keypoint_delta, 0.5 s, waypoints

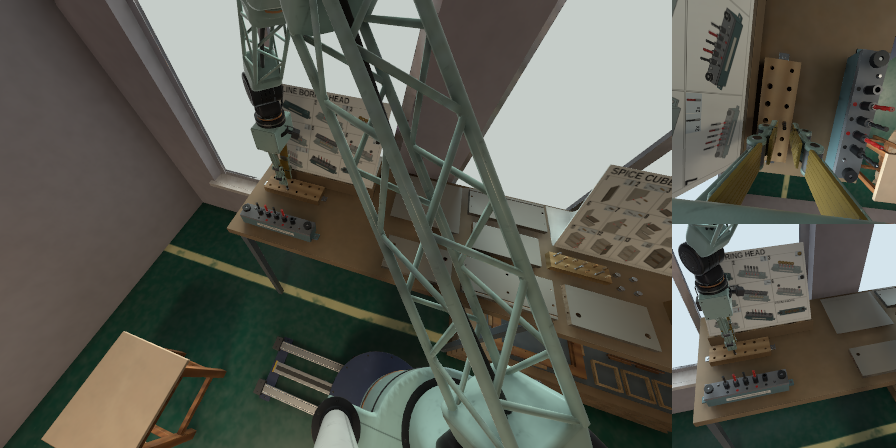R -198 680 661, 0 100 -1, -32 -1 -95, 25. Base. Camera 781, 0 84 55, 100 0 0

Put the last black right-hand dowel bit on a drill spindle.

R500530497499499504499500504 B500500500
